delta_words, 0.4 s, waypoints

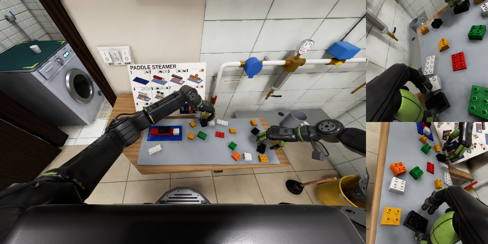R 405 551 260, 0 100 1, -86 0 50, 41, tips 15 19 124, 24 75 126, 7 74 125, -10 40 66, -21 39 59. L 124 552 420, -1 100 1, -97 -1 -23, 36, tips 15 -21 124, 24 -72 125, 6 -72 126, -10 -40 66, -21 -39 59. Base. Head 0 54. Camera 608, 0 81 59, 100 0 0

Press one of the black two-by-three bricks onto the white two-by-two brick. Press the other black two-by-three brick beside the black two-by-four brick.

R left 3 down 6 away 1 ccw 1 open 1t500500500i500500500r500500500l500501500 L left 3 down 3 away 2 ccw 1 open 1t500500500i500499500m500500500r500499499l499499499
